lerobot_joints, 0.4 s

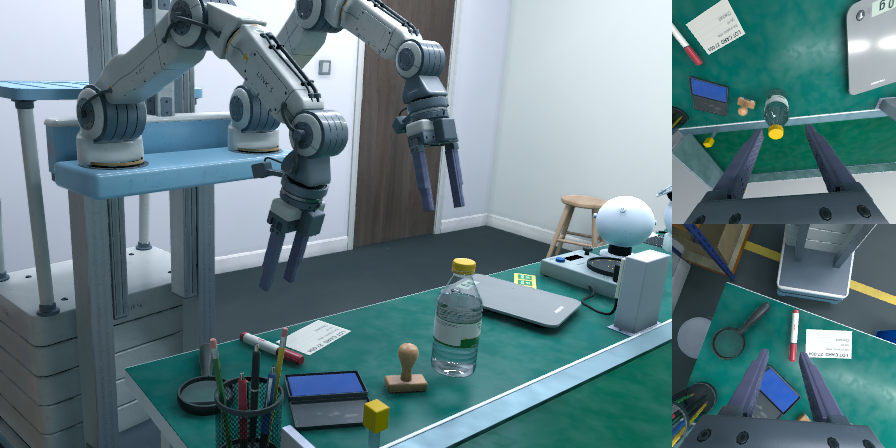R joints -2 53 76 -1 68 -1, 745 -170 152, -28 -2 -96, -6 100 -1, 44. L joints -10 42 73 1 44 -3, 879 79 265, 34 -7 -94, 21 98 0, 61. Torso joints 717. Camera 1401 -794 486, -63 73 -26, 75 66 5
{"right_j1.pos": -2.2, "right_j2.pos": 52.6, "right_j3.pos": 75.7, "right_j4.pos": -0.8, "right_j5.pos": 68.1, "right_j6.pos": -0.9, "right_grip.pos": 55, "left_j1.pos": -9.8, "left_j2.pos": 42.1, "left_j3.pos": 73.4, "left_j4.pos": 1.0, "left_j5.pos": 44.5, "left_j6.pos": -2.9, "left_grip.pos": 77, "t1.pos": 716.9}

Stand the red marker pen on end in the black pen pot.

{"right_j1.pos": -5.0, "right_j2.pos": 70.1, "right_j3.pos": 55.2, "right_j4.pos": 0.3, "right_j5.pos": 74.3, "right_j6.pos": 0.4, "right_grip.pos": 55, "left_j1.pos": -9.8, "left_j2.pos": 42.1, "left_j3.pos": 73.3, "left_j4.pos": 1.0, "left_j5.pos": 44.5, "left_j6.pos": -3.0, "left_grip.pos": 77, "t1.pos": 716.9}
